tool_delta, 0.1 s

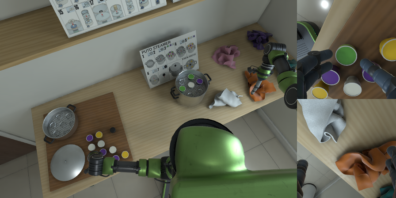R 613 950 563, 1 100 7, 21 -7 97, 126, tips 0 -75 146, 12 74 147, -12 74 147. L -315 1061 100, 7 100 -6, -76 9 64, 45, tips 0 32 145, 12 -31 146, -12 -30 147. Base. Camera 1131, -4 90 43, 100 5 0

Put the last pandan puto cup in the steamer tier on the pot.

R500500500 L500500510500500500501t500500500i500500500m500501500 B500500500
